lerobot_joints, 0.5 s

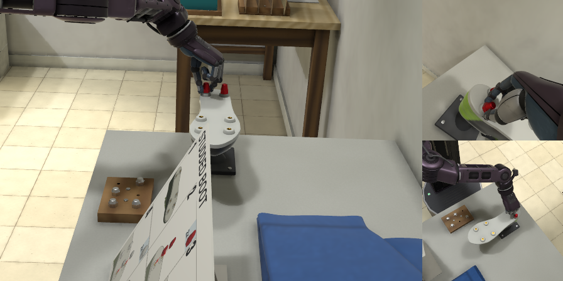R joints 92 11 -107 81 -123 65 -98, 594 42 967, 0 0 -100, 100 1 0, 2, tips 8 28 105, 19 48 105, 5 37 60, -8 33 54, -18 33 48. Torso joints 699. Base. Camera 583 -1344 1499, 2 90 -43, 100 0 4
{"j1.pos": 92.2, "j2.pos": 11.1, "j3.pos": -106.7, "j4.pos": 80.9, "j5.pos": -123.4, "j6.pos": 64.7, "j7.pos": -97.8, "grip.pos": 2, "thumb_x.pos": 8.1, "thumb_y.pos": 28.2, "thumb_z.pos": 105.2, "index_x.pos": 18.8, "index_y.pos": 48.4, "index_z.pos": 105.5, "middle_x.pos": 5.1, "middle_y.pos": 37.1, "middle_z.pos": 59.9, "ring_x.pos": -8.0, "ring_y.pos": 33.0, "ring_z.pos": 54.5, "little_x.pos": -17.6, "little_y.pos": 33.2, "little_z.pos": 48.4, "t1.pos": 699.2, "forward.pos": 0.0, "left.pos": 0.0, "turn_left.pos": 0.0}

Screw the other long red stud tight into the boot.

{"j1.pos": 92.3, "j2.pos": 11.1, "j3.pos": -106.7, "j4.pos": 81.0, "j5.pos": -123.5, "j6.pos": 64.8, "j7.pos": -97.7, "grip.pos": 3, "thumb_x.pos": 14.1, "thumb_y.pos": 25.8, "thumb_z.pos": 105.0, "index_x.pos": 12.9, "index_y.pos": 53.3, "index_z.pos": 105.4, "middle_x.pos": 5.1, "middle_y.pos": 37.0, "middle_z.pos": 59.9, "ring_x.pos": -8.1, "ring_y.pos": 33.1, "ring_z.pos": 54.2, "little_x.pos": -17.3, "little_y.pos": 33.2, "little_z.pos": 47.9, "t1.pos": 699.2, "forward.pos": -0.2, "left.pos": -0.1, "turn_left.pos": 0.0}
